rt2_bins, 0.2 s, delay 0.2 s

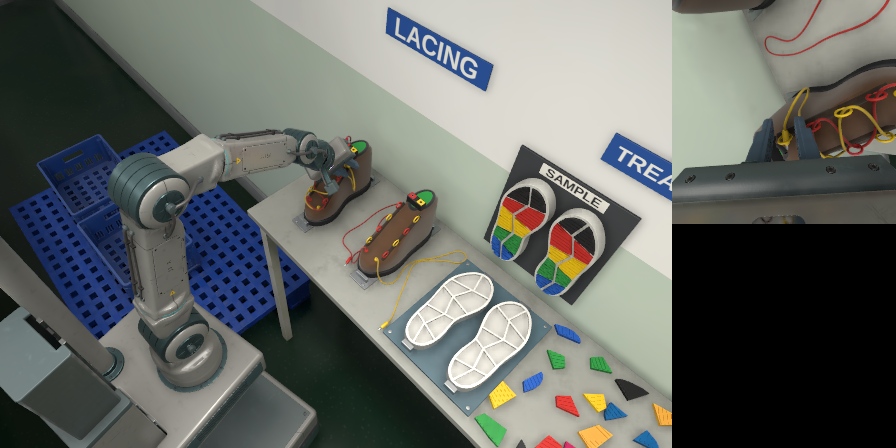R 602 -66 157, 65 -15 -75, -61 48 -63, 25. Camera -97 -545 1034, 49 36 -79, 59 -80 0

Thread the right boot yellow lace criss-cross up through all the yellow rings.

0 131 138 131 94 137 166 198
